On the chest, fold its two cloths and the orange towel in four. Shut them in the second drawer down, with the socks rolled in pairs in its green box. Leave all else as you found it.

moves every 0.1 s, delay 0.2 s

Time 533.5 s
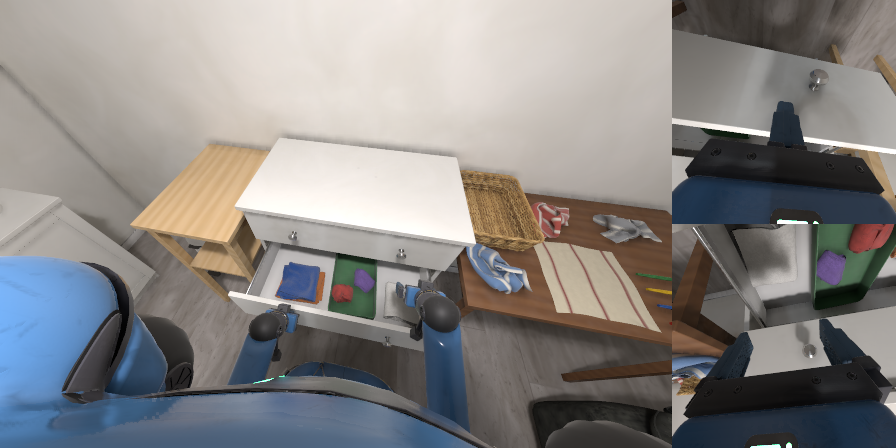C552 R563672320511582556402500519094e556653213 L462704310508591541402500519000e442642208 E511552

L504499522503500499500
L505499523503500499500
L505499524504500499500
L505499524504500499500
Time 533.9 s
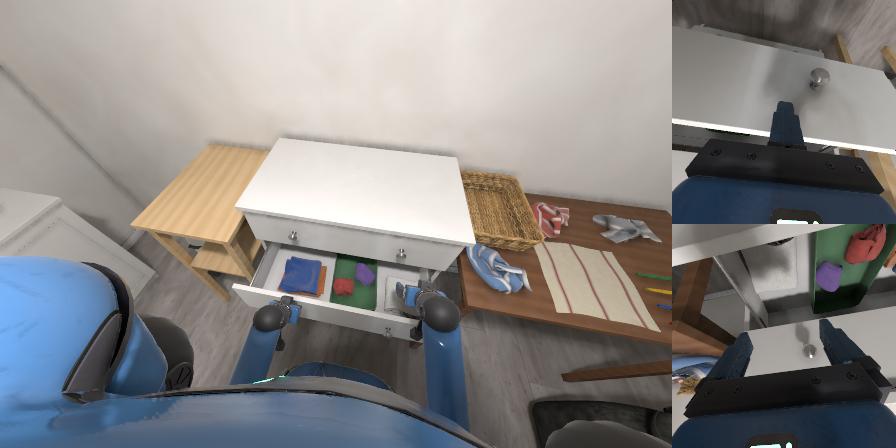C552 R563672320511582556402500519094e556653213 L463704318509589544402500519000e443645213 E511552

L505499524504500499500
L505499524504500500500
L505499523504500500500
L505499523504500499500
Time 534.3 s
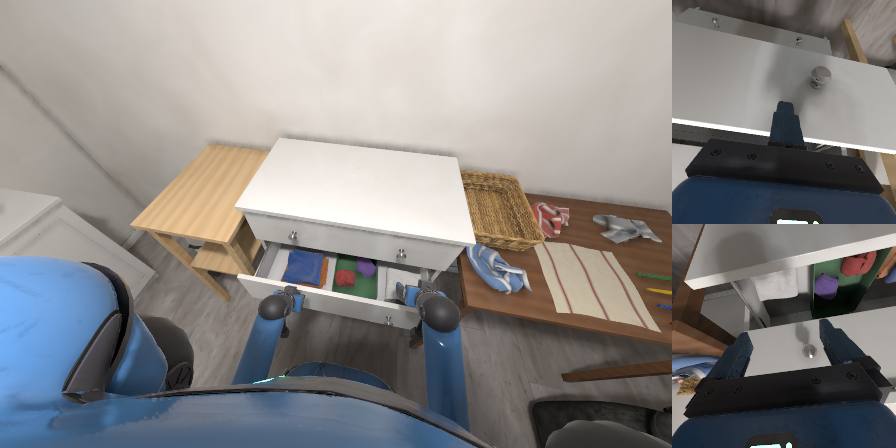C552 R563672320511582556402500519094e556653213 L465704328510587549402500519000e444648220 E511552

L505500523504500499500
L505500523504500499500
L505500523504500499500
L505500523503500499500
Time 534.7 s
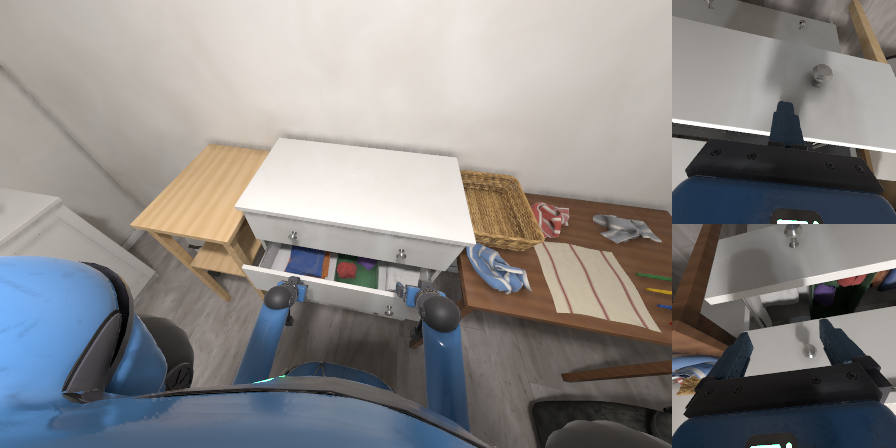C552 R563672320511582556402500519094e556653213 L467704340511583554402500519000e446651229 E511552

L505500523503500499500
L504499523504500499500
L504499522504500500500
L504500522503500500500
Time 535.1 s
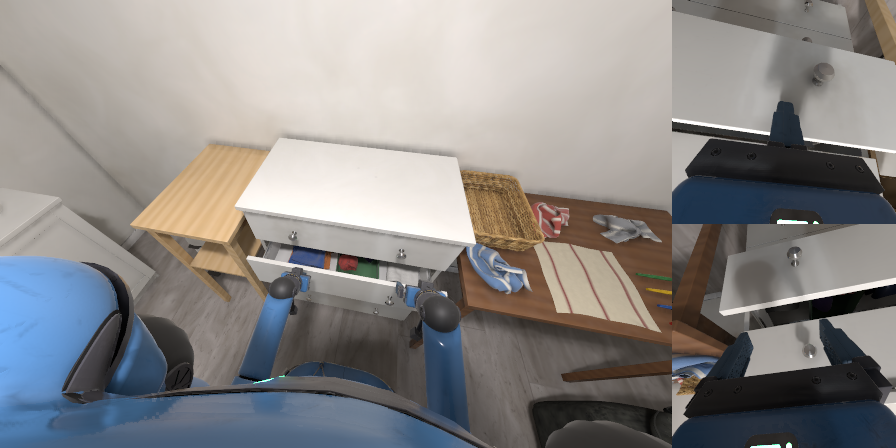C552 R563672320511582556402500519094e556653213 L469704348512581558402500519000e447653235 E511552

L504500521503500499500
L504500519503500499500
L504500517503500500500
L503500515502500500500
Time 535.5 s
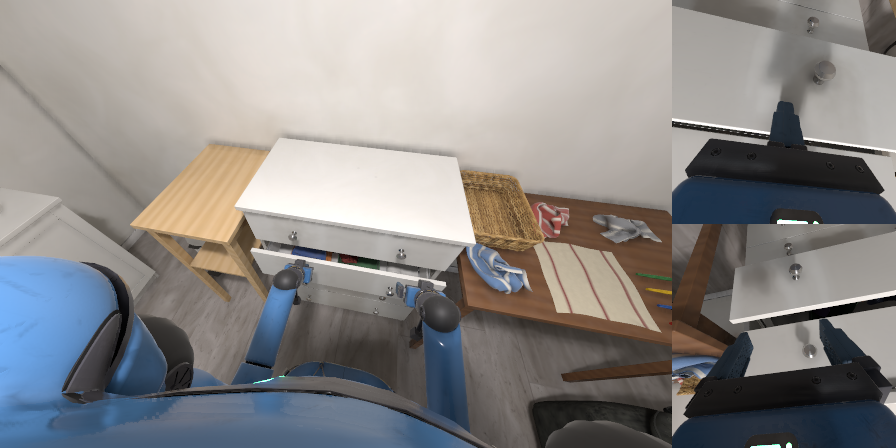C552 R563672320511582556402500519094e556653213 L471704357512578562402500519000e448654242 E511552

L503500513502500499500
L502500512502500499500
L502500511502500500500
L502500509
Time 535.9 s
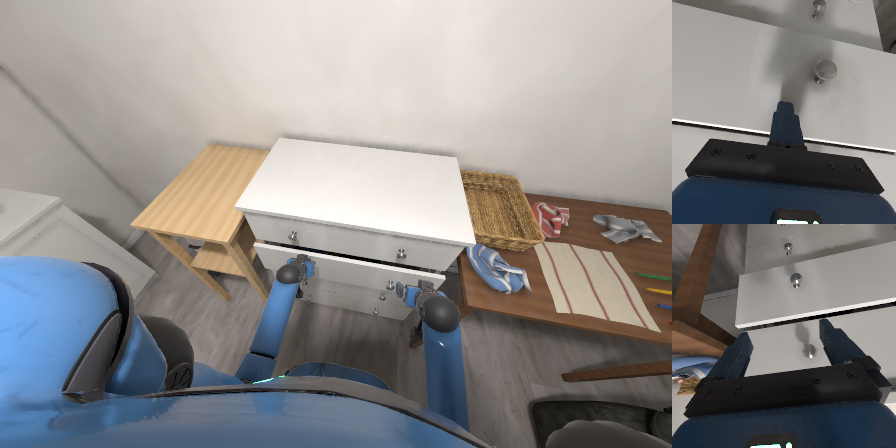C552 R563672320511582556402500519094e556653213 L472705364513576564402500519000e449655247 E511552

L502500507501500500500
L501500504
hold
hold
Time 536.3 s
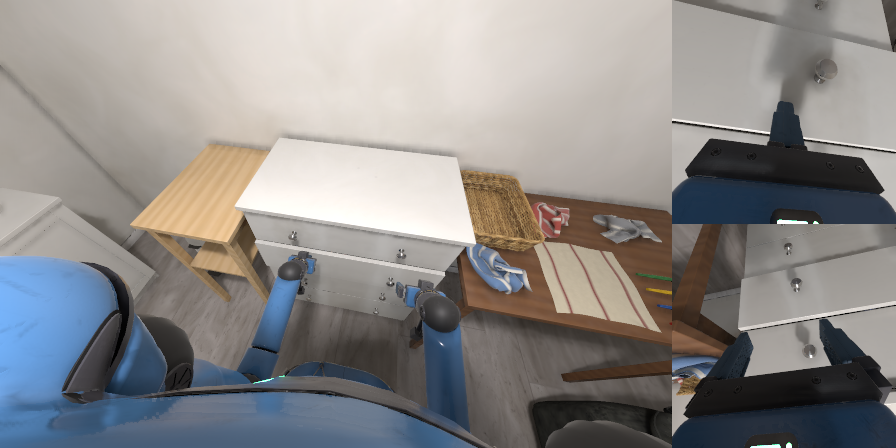C552 R563672320511582556402500519094e556653213 L473705367513575565402500519000e450655250 E511552

hold
L500500501
L500500502
L500500503
L501500503
L501500502
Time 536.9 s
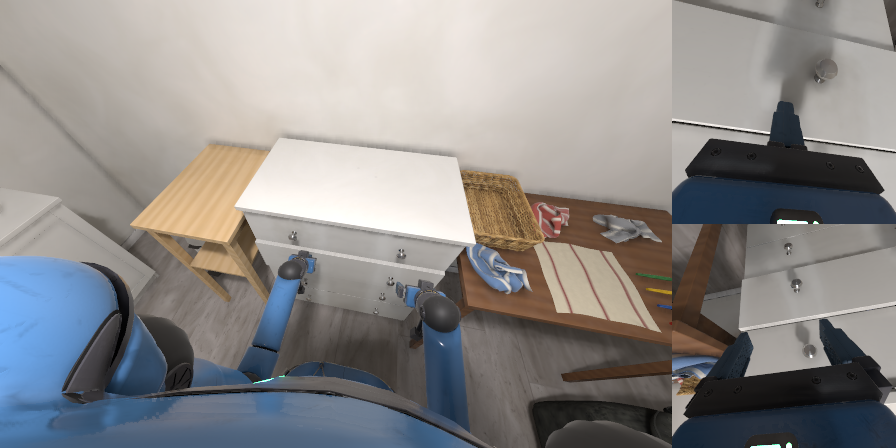C552 R563672320511582556402500519094e556653213 L473705368513574566402500519000e450655251 E511552

L500500502
L500500502
L500500502
L501500502
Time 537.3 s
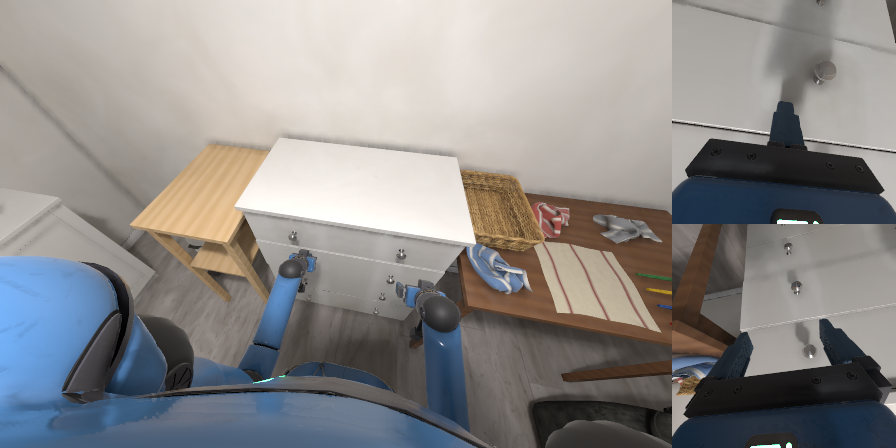C552 R563672320511582556402500519094e556653213 L473705369513574566402500519000e450655252 E511552

L501499502
L501499502
L500500503
L500500503
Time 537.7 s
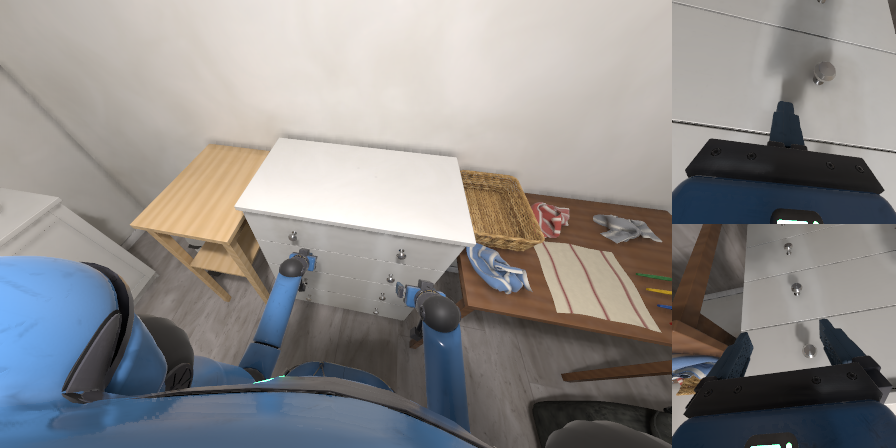C552 R563672320511582556402500519094e556653213 L474704370513574566402500519000e451655253 E511552

L500500502
L501500502
L501500502
L500499502
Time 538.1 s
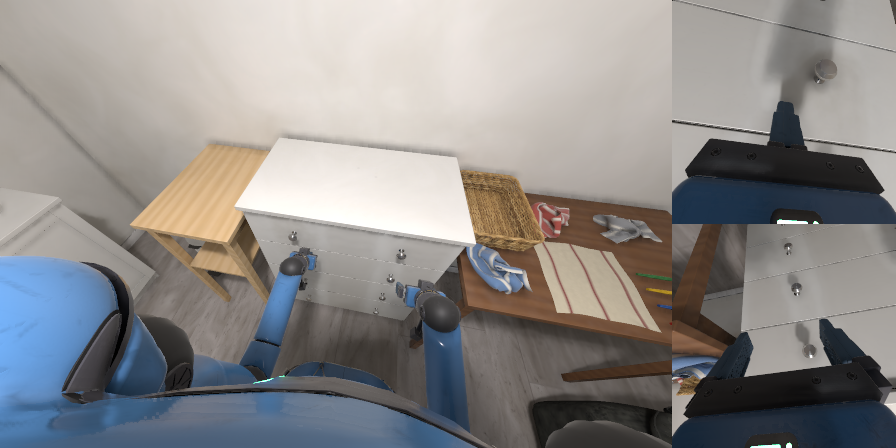C552 R563672320511582556402500519094e556653213 L474705371513574565402500519000e451655254 E511552

L501499503
L501499505
hold
L501500507
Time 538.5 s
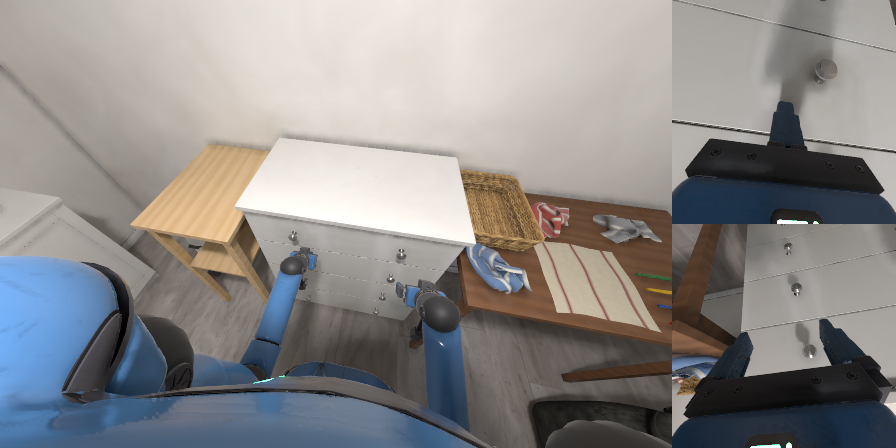C552 R563672320511582556402500519094e556653213 L474705371513575565402500519000e451655255 E511552

R500500501
L500500501
hold
L500500501500500500500
